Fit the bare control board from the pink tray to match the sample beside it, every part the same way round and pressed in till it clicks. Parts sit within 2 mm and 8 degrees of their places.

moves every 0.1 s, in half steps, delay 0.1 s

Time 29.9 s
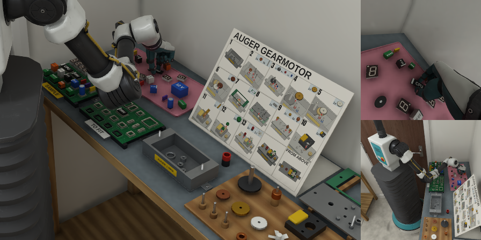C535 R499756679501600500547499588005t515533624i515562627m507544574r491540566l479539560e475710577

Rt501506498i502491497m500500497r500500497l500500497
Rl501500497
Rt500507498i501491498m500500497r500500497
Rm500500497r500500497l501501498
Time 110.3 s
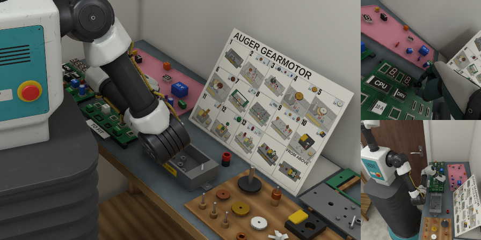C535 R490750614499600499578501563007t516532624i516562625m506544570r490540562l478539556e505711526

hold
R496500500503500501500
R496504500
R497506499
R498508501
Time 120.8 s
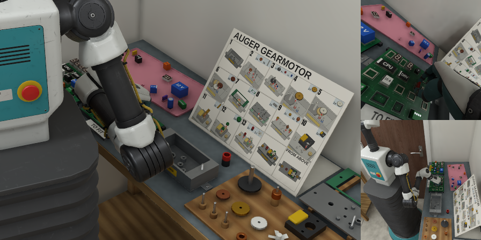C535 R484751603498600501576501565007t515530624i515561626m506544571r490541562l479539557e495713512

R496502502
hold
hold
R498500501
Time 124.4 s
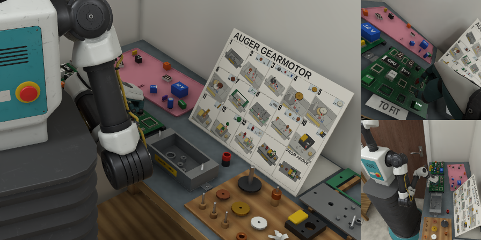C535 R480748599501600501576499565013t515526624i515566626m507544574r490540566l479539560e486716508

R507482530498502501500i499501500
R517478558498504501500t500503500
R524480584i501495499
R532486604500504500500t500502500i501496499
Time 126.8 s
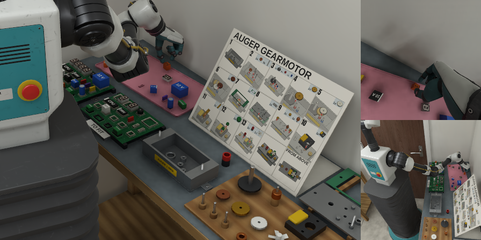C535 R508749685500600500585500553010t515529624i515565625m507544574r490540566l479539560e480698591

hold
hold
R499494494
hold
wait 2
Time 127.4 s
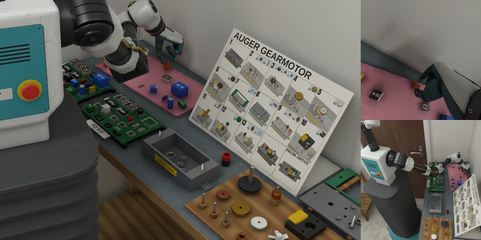C535 R508749685500600500585500553010t515529624i515565625m507544574r490540566l479539560e480698590

R501504497500494500500
R500512496500492500500
R500518496500494500500
R498518496t500504500i500495500
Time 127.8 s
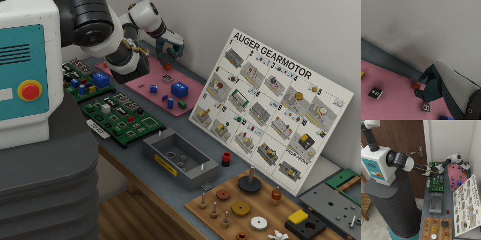C535 R509751684500600499583500556010t515529624i515565625m507544574r490540566l479539560e481699589

R498512496
R498504496t500504500i500495500
R499500498t500499500i500499500
Rt500504499i501495499m500500499r500500499l500500499
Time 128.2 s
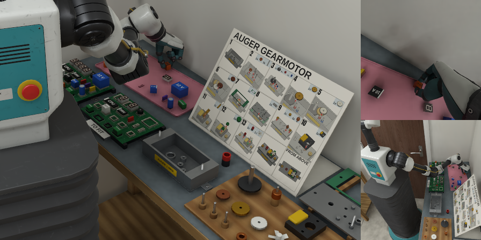C535 R509753685500600499582500557006t515531624i515561626m507544574r490540566l479539560e480699590

Rm500500497r500500497l500500498
Rt501505499l500500497
Rm500500497r500500497
Rm500500497l500500498
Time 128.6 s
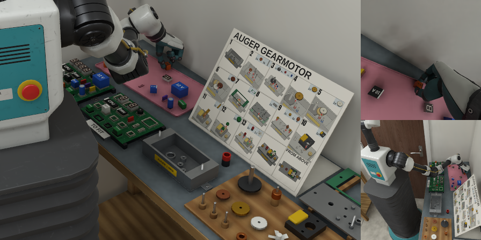C535 R509754685500600499582500557005t515532624i516560626m507544571r490540563l479539557e480699590

Rm500500497r500501498l500501498
hold
hold
R498488496
R498478496502498499500
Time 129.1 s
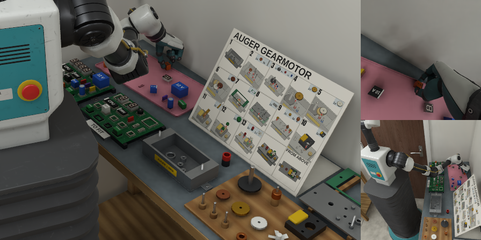C535 R509754685500600499582500557005t515532624i516560626m507544568r490541561l479540555e480699590

R497460493502490499500
R492452488500480500500
R485454478500460500500
R479466470500442500500
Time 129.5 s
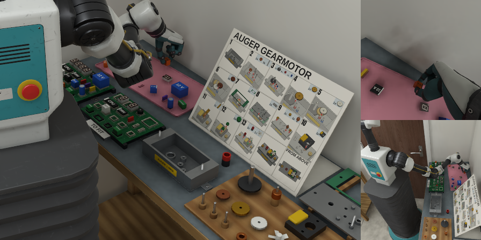C535 R508747684500600500576500564005t515532624i516560626m507544568r490541561l479540555e487701584

R473480462498428501500
R468488460499420503500
R464496457501418502500
R464498457501418502500
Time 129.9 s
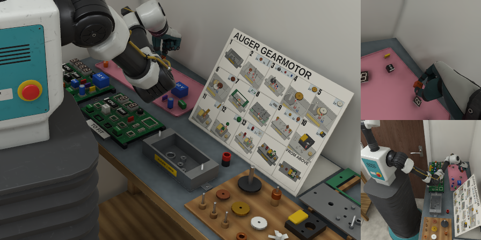C535 R502744676500600500536500593005t515532624i516560626m507544568r490541561l479540555e503701571

R463496455500418500500
R463496455500418500500
R462496454498418501500
R461496455499418503500
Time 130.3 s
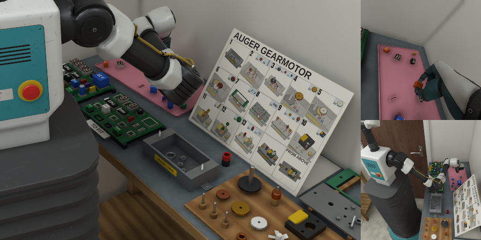C535 R495744667501600500479500598005t515532624i516560626m507544568r490541561l479540555e518693564

R460496453499418503500
R459496451501418502500
R458496449501418502500
R457496447498418501500
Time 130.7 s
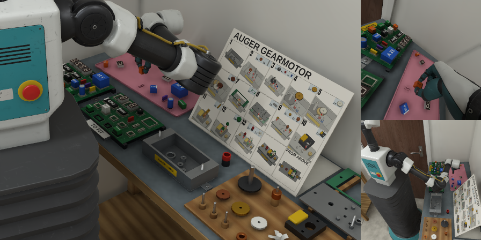C535 R487744657501600500430501571005t515532624i516560626m507544568r490541561l479540555e525684565

R455496446498418501500
R452496445498420501500
R449496440500418500500
R445496435500418500500
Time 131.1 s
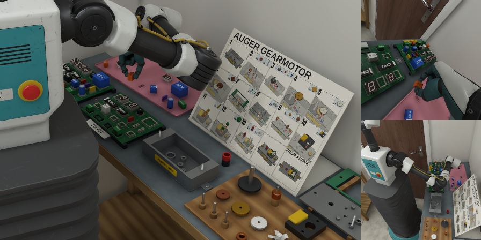C535 R478744646501600500402501522005t515532624i516560626m507544568r490541561l479540555e521687567

R440496431498418501500
R439496427498420501500
R437498424498424501500
R439498427500432500500
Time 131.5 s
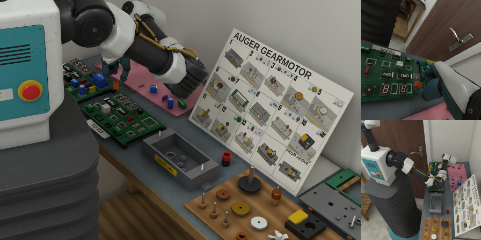C535 R467743632501600501406501466005t515532624i516560626m507544568r490541561l479540555e512696568

R451504444500450500500
R468512464497468499500
R485518483497486499500
R493518494
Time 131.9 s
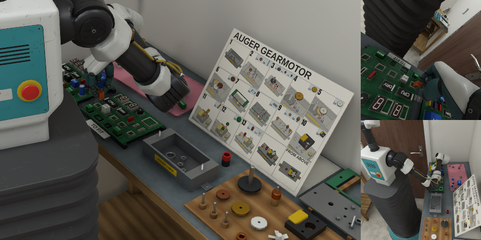C535 R458745621500600501422501438005t515532624i516560626m507544568r490541561l479540555e503705566

R499510498500500500500
hold
hold
hold
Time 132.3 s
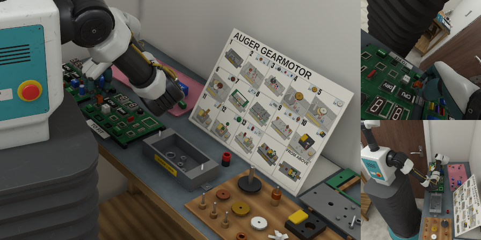C535 R458747621500600501422501437005t515532624i516560626m507544568r490541561l479540555e502705566

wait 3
R498498501
hold
hold
R497498499
hold
hold
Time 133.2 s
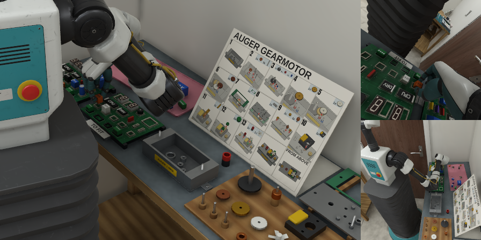C535 R458748621500600501422501437005t515532624i516560626m507544568r490541561l479540555e502705566

R499502498500496500500
R498506496500494500500
R498508496500494500500
R497508499
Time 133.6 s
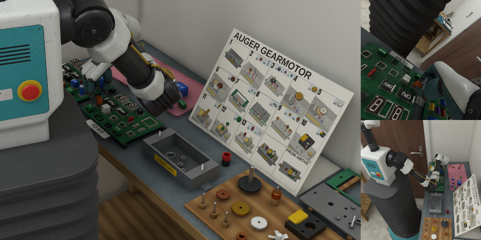C535 R458749621500600501424500435005t515532624i516560626m507544568r490541561l479540555e500706566

R497508499
R497506499
hold
hold
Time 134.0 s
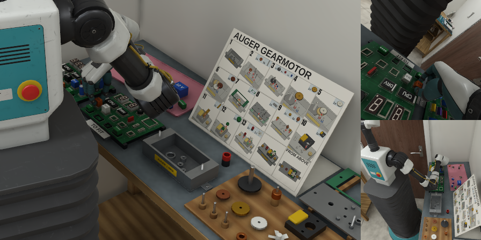C535 R458750621500600501424500435005t515532624i516560626m507544568r490541561l479540555e499707566

R499502498t501508498i501492497
R499504498t502520493i503481492
R499508498t504532486i506470485m500500498r499501498l500500499
R499514498t505537481i507465480m500500497l500501498
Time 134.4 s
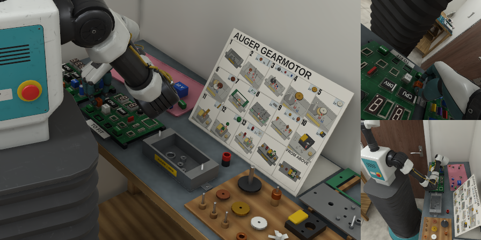C535 R458751621500600501424501435003t516533624i516558625m507544568r490541560l479540555e499707565

R499518498r500501497
R499522498498500501500t505536482m500500497r500501497l500501498
R499526498t504535482i507465480l500501498
R499528498m500501498r500501498
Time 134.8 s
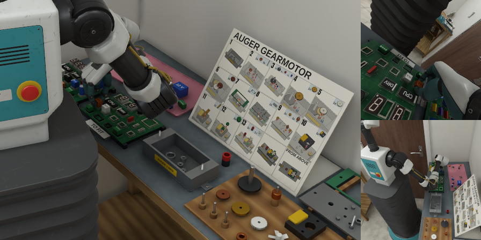C535 R458752621499600501424500434002t516534623i516558625m507544564r490542557l478542552e498707566

R499528498497502499500
R499528498
hold
hold
R499514498
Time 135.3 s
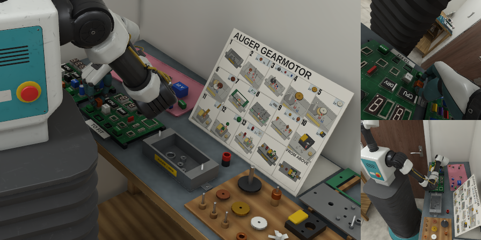C535 R458752621499600501424500435003t516534623i516558625m507545563r490543556l478542551e498708566

R499502498t503528488i505473487
R499500498500500500500t501510497i502490497
R499500498t500499500i500501500
R499498498t500497500i499503500
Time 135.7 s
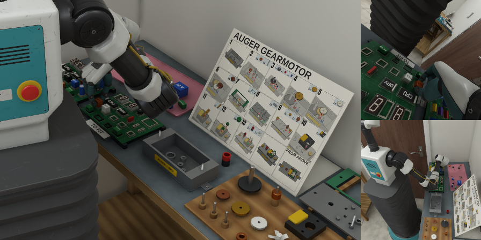C535 R458751621499600501424500435005t516533623i516560625m507545563r490543556l478542551e499707565

R499496498
R497490499
R497480499t500496500i500503500m500500502r500499501l500499501
R498462501499502498500i500504500m500501504r500498504
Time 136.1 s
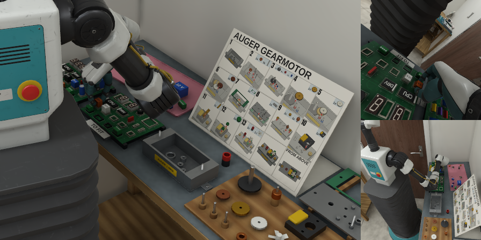C535 R458750621500600501424500435009t516530623i515562625m507545564r490543556l478542551e500707566

R501448506499508498500t500497501m500499505l500499503
R505446520499522498500i500502500m499498507r500499507l501498506
R509454538497538499500t500499501i500501500
R513470556495558498500m500499504r500500504l500500503
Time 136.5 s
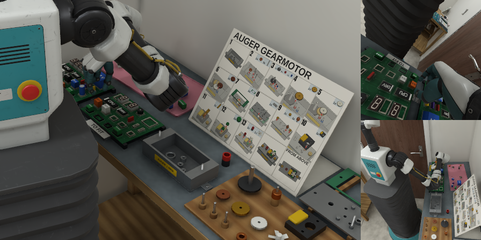C535 R459740625501600500416500446013t515527624i516567625m506543571r490540563l478539557e506701569

R517484569492572497500m500500502r500500502l500500502
R518494575492578497500m500500502r500500502
R519498577493580499500
R519498577494582501500
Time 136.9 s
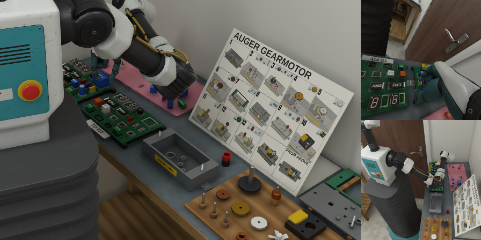C535 R463739640500600493400500496014t515526625i516567625m506543574r490541566l478539559e510696572

R522498578494582501500
R523498576494582501500
R523498576493582503500
R521498576495580504500
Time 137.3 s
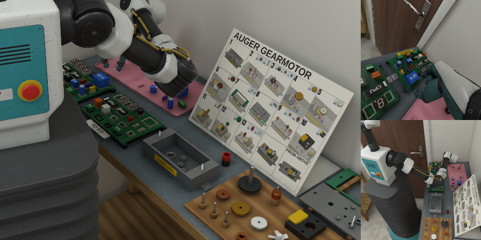C535 R467738655494599488414500551014t515526625i516567625m506543574r490541566l478539559e510695573

R521498576495582504500
R520500575495582504500
R522500574496582506500
R522500574499582507500
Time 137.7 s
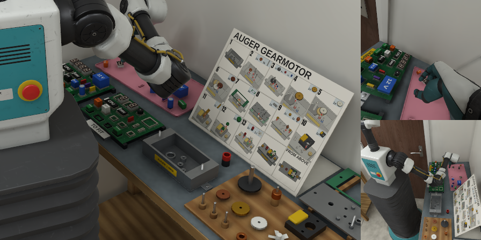C535 R471739671483598491455501589014t515526625i516567625m506543574r490541566l478539559e503698576

R522498574499582507500
R519498573501582506500
R519498573501582506500
R519500573503582505500
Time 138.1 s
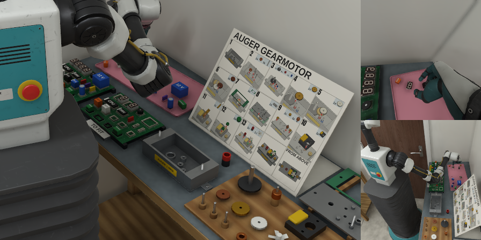C535 R476739687475597502511500599014t515526625i516567625m506543574r490541566l478539559e491701582

R518502571503580505500
R517514567503578505500
R515524559504570505500
R509538542503552501500
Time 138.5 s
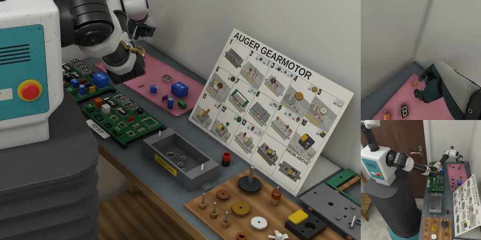C535 R480741702475595517559501580014t515526625i516567625m506543574r490541566l478539559e474697592

R503546525502534499500
R500540509502516499500
R497526499
R499510494
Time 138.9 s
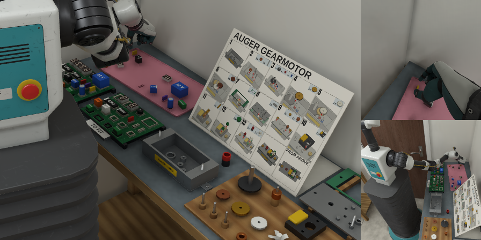C535 R481749706477595522571501570014t515526625i516567625m506543574r490541566l478539559e467693598

hold
hold
hold
hold
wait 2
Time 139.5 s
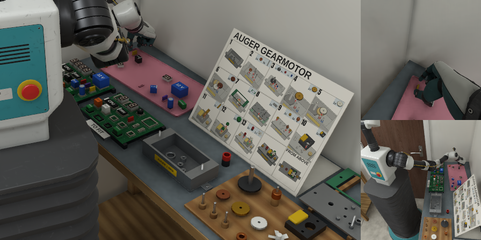C535 R481750706478595522571500570014t515526625i516567625m506543574r490541566l478539559e467693598

R499494494
hold
hold
hold
R499504498500502500500
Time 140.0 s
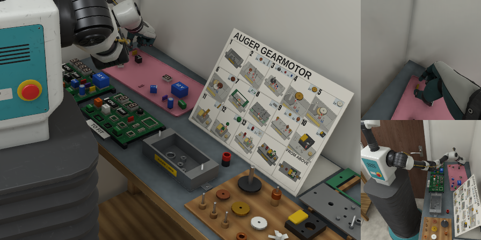C535 R481750706478595522571500570014t515526625i516567625m506543574r490541566l478539559e467693597

R499512498
R498518496
R498516496t500506500i500496500
R498510496
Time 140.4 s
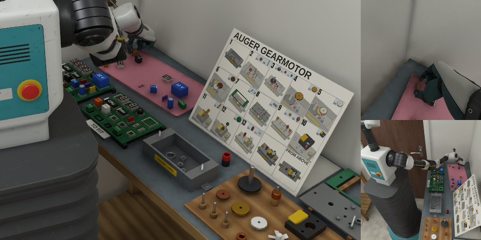C535 R481754706478595522572501570012t515528625i516566625m506543574r490541566l478539559e466692599

R498504496i500496500
Rt500505500i500496500
Rt499500500i500496500
Rt500502499i500499499
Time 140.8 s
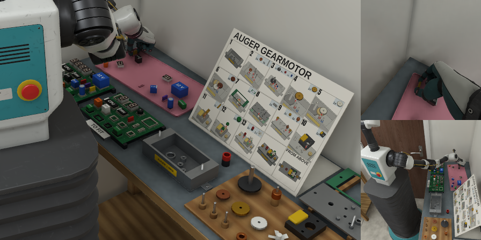C535 R481755706478595522572501570007t515531625i516562626m506543574r490541566l478539559e465691599

Rt500505498i500498499m500500499r500500498l501500499
Rt501507498i500497499m500500498r500500497l501500498
Rt500506499m500500497
Rt500505499r500500498l500500498
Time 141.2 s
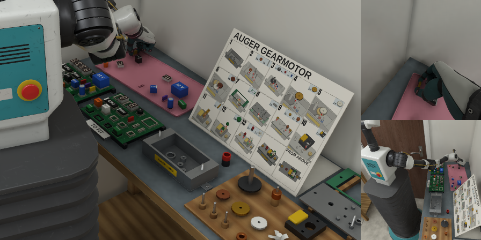C535 R481755706478595522572501570006t515532624i515562625m506543572r490541564l479539557e465691599

hold
hold
R500486496
R500476496
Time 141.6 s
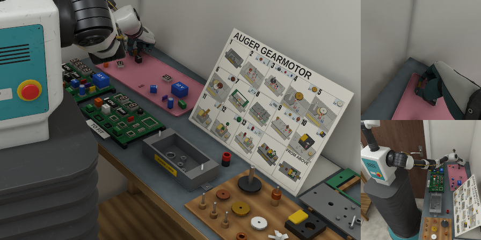C535 R481755706478595522572501570006t515532624i515562625m506543571r490540563l479539556e465692599

R498462486m500500499r500501499
R493452472500496500500
R491448453500494500500
R490452438500492500500
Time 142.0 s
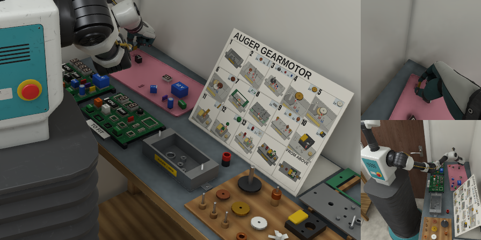C535 R480746701478595522570500571006t515532624i515563625m506543570r490541562l479539556e471699591

R488458428500490500500
R485468417500488500500
R481476400500486500500
R478486384499484503500
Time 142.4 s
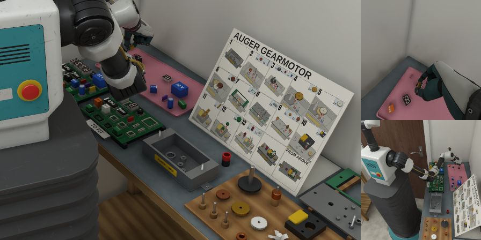C535 R477740685477595520565500576006t515532624i515563625m506543570r490541562l479539556e483709576

R476490376499484503500
R477496373498482501500
R477498373498482501500
R476498376499482503500
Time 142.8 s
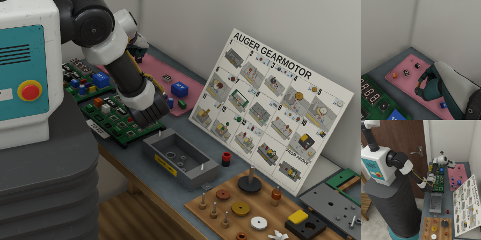C535 R473739659474595517555500583006t515532624i515563625m506543570r490541562l479539556e498712555

R476498376499482503500
R476498381498482501500
R478500389498484501500
R480502407501488502500
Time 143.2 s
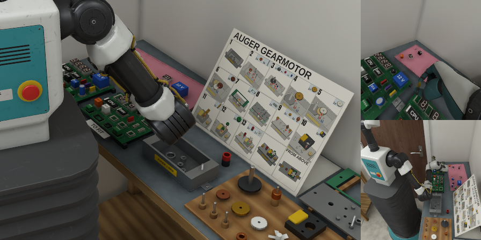C535 R469739635472595513545501589006t515532624i515563625m506543570r490541562l479539556e511707537

R486508438501492502500
R490510465498494501500
hold
hold
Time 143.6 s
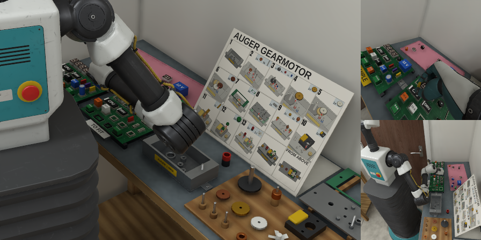C535 R468741625471595512541501591006t515532624i515563625m506543570r490541562l479539556e514705529

hold
hold
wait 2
R496498502
R495500503
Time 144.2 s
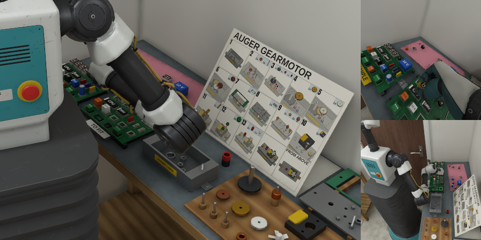C535 R468741626470595512541501591006t515532624i515563625m506543570r490541562l479539556e514705529

hold
R495500503
hold
hold
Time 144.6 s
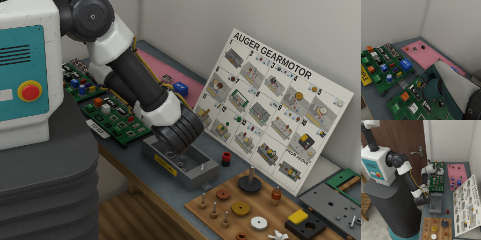C535 R467741626470595512541501591006t515532624i515563625m506543570r490541562l479539556e513706529

hold
B500502495
B501506483
B502511466
B503515451
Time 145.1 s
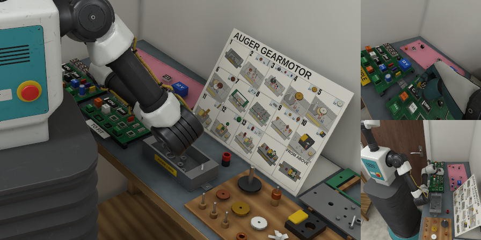C535 R470741625471595513544502590006t515532624i515563625m506543570r490541562l479539556e511706524

B504519439
B504522430
B505524427
B505524425
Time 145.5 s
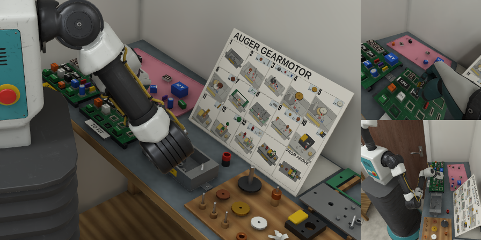C535 R480741612474595518559501580006t515532624i515563625m506543570r490541562l479539556e503706505

B505523428
B504520436
B503517447
B502512460
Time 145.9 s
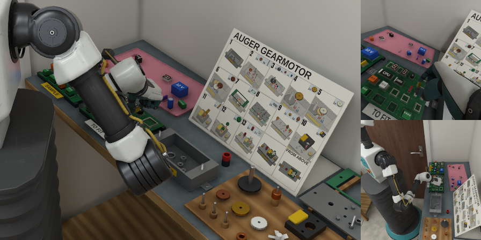C535 R489741597478595523574501567006t515532624i515563625m506543570r490541562l479539556e492705489

B501507476
hold
hold
hold
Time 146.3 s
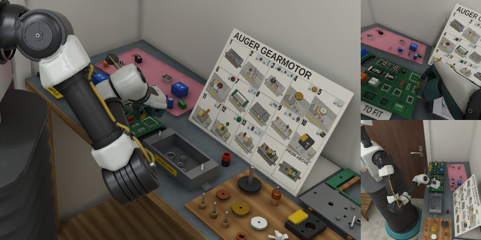C535 R492741592479595524578501563006t515532624i515563625m506543570r490541562l479539556e489705485

hold
hold
R493502503
R495510503
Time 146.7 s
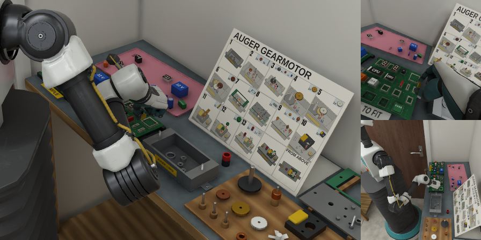C535 R492741592479595524578501563006t515532624i515563625m506543570r490541562l479539556e488706485

R495524503
R495532503
R495532504
R497522504
